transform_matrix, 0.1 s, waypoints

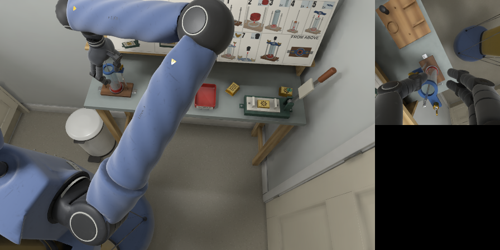R 550 81 1018, 1 1 -100, -99 16 -1, 44, tips 0 -34 176, 15 32 178, -15 32 178. Base. Camera 109 -490 1856, 40 19 -90, 44 -90 1
matrix: -0.156 -0.988 0.009 0.550 -0.988 0.156 0.008 0.081 -0.009 -0.008 -1.000 1.018; gripper: 0.044; thumb: 0.000 -0.034 0.176; index: 0.015 0.032 0.178; middle: -0.015 0.032 0.178
base: 0.000 0.000 0.000

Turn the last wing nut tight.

matrix: -0.157 -0.988 -0.001 0.556 -0.987 0.157 0.019 0.095 -0.019 0.004 -1.000 1.017; gripper: 0.043; thumb: 0.000 -0.032 0.177; middle: -0.015 0.033 0.178
base: 0.001 0.000 0.000
